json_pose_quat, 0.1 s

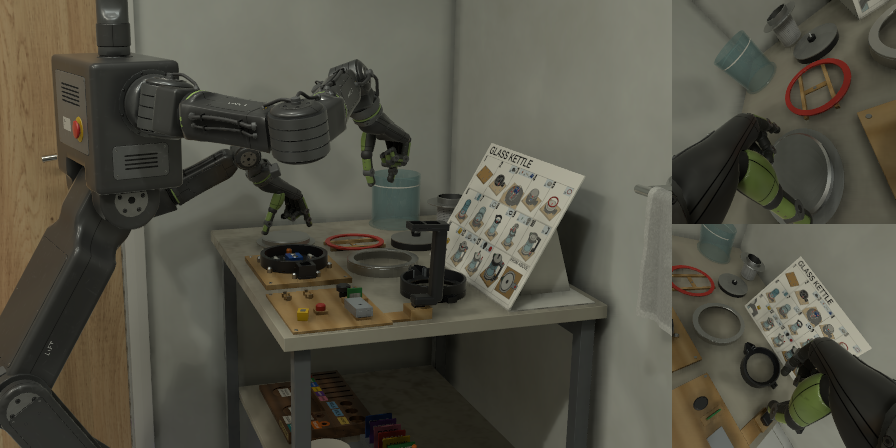R 451 -285 255, -1 1 -100, 97 22 -1, 23, tips 15 20 124, 15 73 125, 6 44 74, -10 40 66, -22 39 59. L 504 213 41, 2 2 -100, -100 -8 -2, 82, tips 14 17 121, 16 -109 122, 5 -51 93, -12 -51 97, -25 -64 103. Base. Camera -569 -1844 623, 49 84 -24, 86 -51 0
{"right": {"position": [0.451, -0.285, 0.255], "rotation": [0.005, -0.623, -0.782, 0.000], "gripper": 0.023, "thumb": [0.015, 0.020, 0.124], "index": [0.015, 0.073, 0.125], "middle": [0.006, 0.044, 0.074], "ring": [-0.010, 0.040, 0.066], "little": [-0.022, 0.039, 0.059]}, "left": {"position": [0.504, 0.213, 0.041], "rotation": [0.015, -0.735, 0.678, 0.001], "gripper": 0.082, "thumb": [0.014, 0.017, 0.121], "index": [0.016, -0.109, 0.122], "middle": [0.005, -0.051, 0.093], "ring": [-0.012, -0.051, 0.097], "little": [-0.025, -0.064, 0.103]}, "base": [0.000, 0.000, 0.000]}

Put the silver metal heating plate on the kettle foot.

{"right": {"middle": [0.006, 0.043, 0.074], "little": [-0.021, 0.039, 0.058]}, "left": {"gripper": 0.073, "thumb": [0.016, 0.013, 0.123], "index": [0.016, -0.106, 0.124], "middle": [0.007, -0.044, 0.075], "ring": [-0.010, -0.040, 0.069], "little": [-0.022, -0.038, 0.061]}}
